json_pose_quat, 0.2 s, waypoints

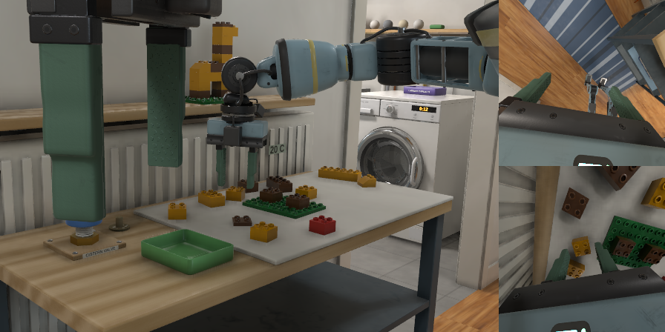R 558 -503 846, 1 0 -100, -100 8 -1, 48. L 464 317 1042, 0 0 -100, 0 -100 0, 110. Base. Camera 354 602 1103, 16 -97 -20, -99 -16 3
{"right": {"position": [0.558, -0.503, 0.846], "rotation": [0.002, -0.680, 0.733, -0.005], "gripper": 0.048}, "left": {"position": [0.464, 0.317, 1.042], "rotation": [0.000, 1.000, 0.000, 0.000], "gripper": 0.110}, "base": [0.000, 0.000, 0.000]}

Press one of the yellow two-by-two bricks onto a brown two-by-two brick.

{"right": {"position": [0.558, -0.503, 0.830]}}
